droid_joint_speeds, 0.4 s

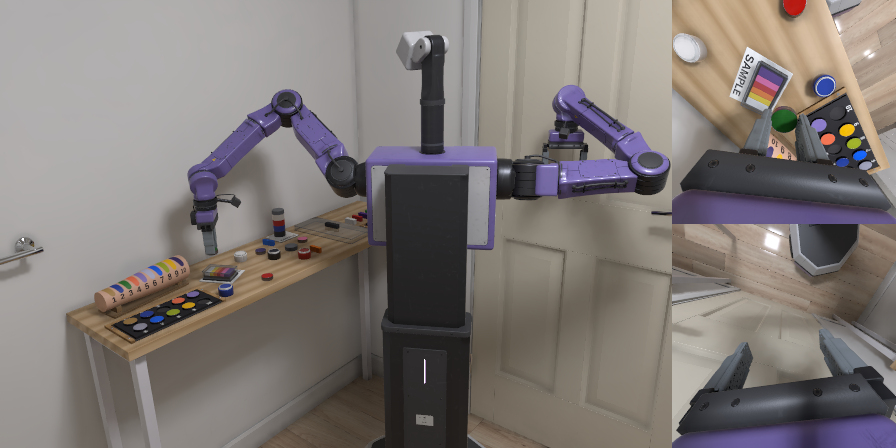R joints 78 95 135 129 -5 -151 101, 321 -368 279, 0 0 -100, 0 100 0, 94. L joints 144 37 -102 110 73 -67 -16, -13 647 121, 1 0 -100, -96 -28 -1, 35. Torso joints 755. Base. Camera -1536 -129 756, 91 23 -33, 23 -97 -5

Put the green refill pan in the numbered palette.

[0.00, 0.00, 0.01, 0.00, 0.01, -0.01, 0.01, 0.00, 0.37, 0.71, -0.60, -0.70, 0.20, -0.29, -0.16, 0.69, -0.002, 0.000, 0.000, 0.000]
